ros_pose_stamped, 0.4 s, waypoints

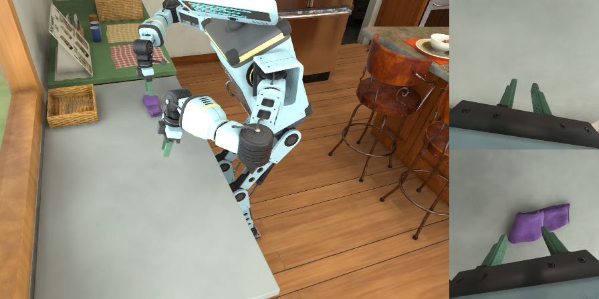R 423 -275 860, -2 19 -98, -6 98 19, 69. L 454 265 940, 26 0 -97, 3 100 1, 30. Base. Camera 596 1180 1741, -28 -70 -65, -94 33 5
right_pose: {position: {x: 0.4235, y: -0.2753, z: 0.8603}, orientation: {x: 0.030, y: -0.995, z: -0.094, w: 0.007}}
right_gripper: {position: 0.0689}
left_pose: {position: {x: 0.4535, y: 0.2653, z: 0.9401}, orientation: {x: 0.014, y: 0.991, z: 0.001, w: 0.132}}
left_gripper: {position: 0.0300}
base: {forward: 0.0000, left: 0.0000, turn_left: 0.000}

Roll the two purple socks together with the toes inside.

right_pose: {position: {x: 0.4234, y: -0.2754, z: 0.8224}, orientation: {x: 0.030, y: -0.995, z: -0.095, w: 0.005}}
left_pose: {position: {x: 0.4536, y: 0.2654, z: 0.9400}, orientation: {x: 0.014, y: 0.991, z: 0.001, w: 0.132}}
base: {forward: -0.0001, left: -0.0001, turn_left: 0.000}
